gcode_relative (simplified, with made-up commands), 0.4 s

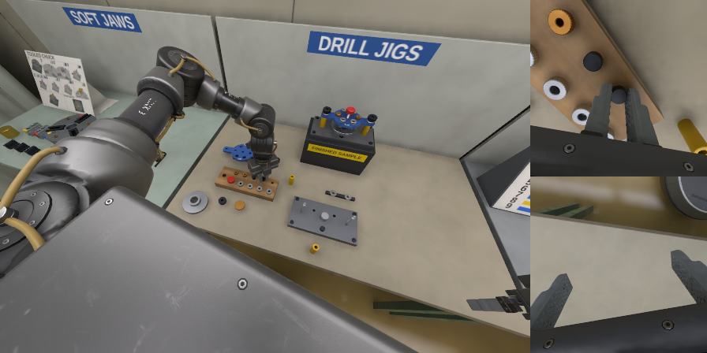R 361 -441 170, 0 0 -100, -51 86 0, 110. L 502 239 46, 0 0 -100, 78 -62 0, 17. Base. Head 27 54. Camera 116 33 661, 52 27 -81, 45 -89 0

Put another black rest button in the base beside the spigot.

T2 G91 G1 X-2.0 Y-38.9 Z43.3 A-0.2 B0.3 C4.5 S0.3
